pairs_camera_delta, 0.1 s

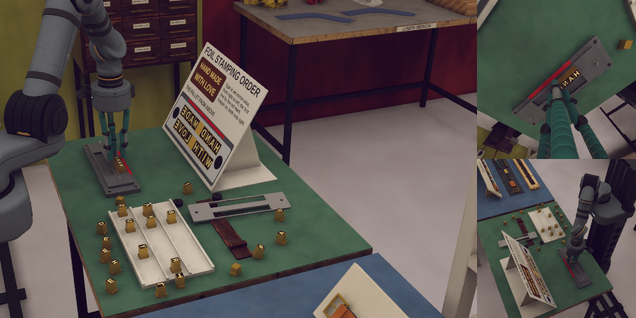R -334 -18 1753, -2 89 46, 40 43 -81, 26. Base. Camera 853, 2 -88 -47

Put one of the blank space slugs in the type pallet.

position x=+4 y=-6 z=-19 rotation rx=-0.1 ry=+3.5 rz=+1.9 | base forward=+0 left=+0 turn_left=+0.0
